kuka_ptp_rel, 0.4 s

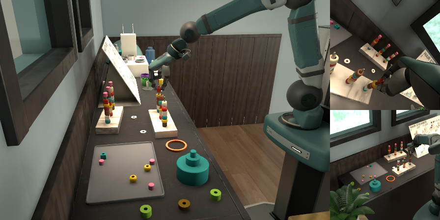R joints 30 7 110 26 -8, 523 -253 137, -3 -8 -100, 92 -40 0, 4, tips 16 33 124, 16 59 125, 7 45 63. Torso joints 477. Base. Camera 802 690 454, -28 -88 -39, -95 31 0

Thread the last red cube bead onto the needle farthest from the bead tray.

PTP_REL {A1 -0.86, A2 -0.15, A3 1.92, A4 -3.39, A5 -13.68}
GRIP(0.0)
